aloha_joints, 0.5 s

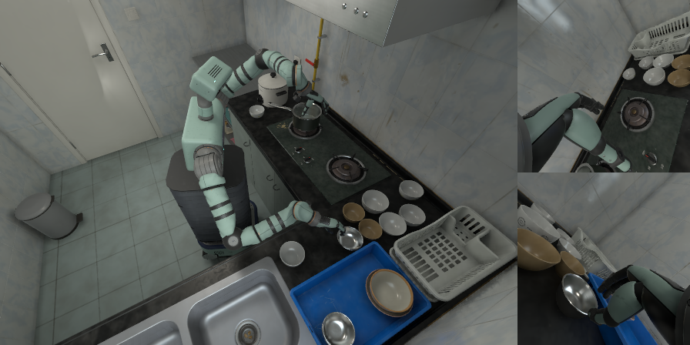R joints 19 52 -8 104 22 -66 74, 578 -445 91, 45 -20 -87, 80 -34 49, 28, tips 13 19 104, 18 60 105, 3 59 105. L joints 128 38 -79 83 119 -104 106, 530 -25 403, 0 0 -100, -100 0 0, 81, tips 13 10 103, 18 -89 104, 3 -90 105. Torso joints 224. Base. Camera 270 -891 1061, 0 64 -77, 100 -5 -5
[2.236, 0.664, -1.383, 1.440, 2.078, -1.813, 1.842, 1.00, 0.013, 0.010, 0.103, 0.018, -0.089, 0.104, 0.003, -0.090, 0.105, 0.327, 0.914, -0.131, 1.815, 0.377, -1.155, 1.286, 0.35, 0.013, 0.019, 0.104, 0.018, 0.060, 0.105, 0.003, 0.059, 0.105, 0.224, 0.000, 0.000, 0.000]

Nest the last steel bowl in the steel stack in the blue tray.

[2.237, 0.664, -1.383, 1.441, 2.079, -1.813, 1.843, 1.00, 0.013, 0.010, 0.103, 0.018, -0.089, 0.104, 0.003, -0.090, 0.105, 0.346, 0.885, -0.166, 1.778, 0.338, -1.110, 1.271, 0.36, 0.013, 0.018, 0.105, 0.018, 0.060, 0.105, 0.003, 0.060, 0.106, 0.225, 0.000, 0.000, 0.000]
